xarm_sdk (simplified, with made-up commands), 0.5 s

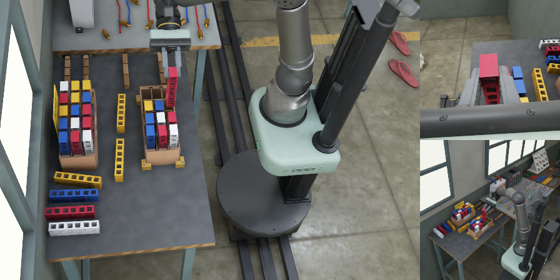R 432 69 1074, 1 90 -43, 100 0 3, 22. Base. Camera 562 994 2093, -16 -56 -81, -98 15 9
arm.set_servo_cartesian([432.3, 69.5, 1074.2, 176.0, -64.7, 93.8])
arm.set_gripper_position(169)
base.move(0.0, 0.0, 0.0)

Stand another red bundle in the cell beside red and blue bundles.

arm.set_servo_cartesian([433.1, 69.5, 1029.7, 177.2, -64.5, 92.8])
arm.set_gripper_position(101)
base.move(0.0, -0.2, 0.0)
